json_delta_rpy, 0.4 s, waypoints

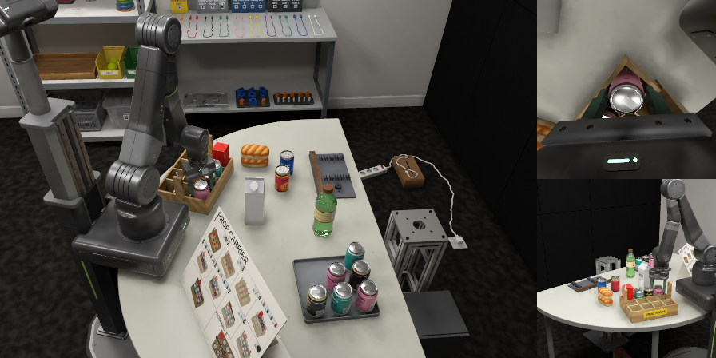R 164 254 93, 0 0 -100, -76 -65 0, 65. Base. Camera 649 -879 1184, -15 74 -65, 98 22 2

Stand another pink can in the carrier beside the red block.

{"arm": {"position": {"x": 7.5, "y": -8.4, "z": 64.9}, "rotation": {"roll": 0.0, "pitch": 0.0, "yaw": 3.9}}, "base": {"forward": 0.0, "left": -0.1, "turn_left": 0.0}}
